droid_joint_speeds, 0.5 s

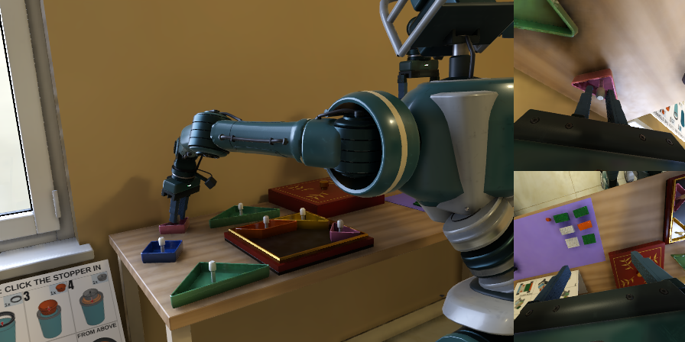R joints -16 134 36 102 -46 93 -146, 382 -291 320, 0 0 -100, 0 100 0, 110. L joints 95 33 -114 49 -85 65 -132, 661 370 44, 25 15 -96, -52 86 0, 25. Torso joints 266. Base. Camera -519 725 404, 87 -46 -20, -48 -88 -6

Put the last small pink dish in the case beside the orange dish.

[0.00, 0.00, 0.00, 0.00, 0.00, 0.00, 0.00, 0.00, 0.03, 0.01, 0.00, 0.02, 0.00, 0.02, 0.01, 1.00, 0.000, 0.000, 0.000, 0.000]
